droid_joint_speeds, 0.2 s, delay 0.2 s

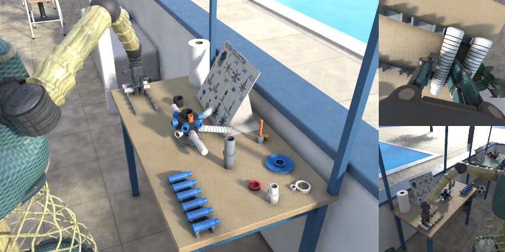R joints 111 -13 16 67 -15 -45 66, 879 75 827, 0 0 -100, 60 80 0, 37. Torso joints 672. Base. Camera -445 -1096 1775, 69 44 -57, 53 -85 -2

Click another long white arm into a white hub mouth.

[0.00, 0.00, 0.00, 0.00, 0.00, 0.00, 0.00, 1.00, 0.000, 0.000, 0.000, 0.00]
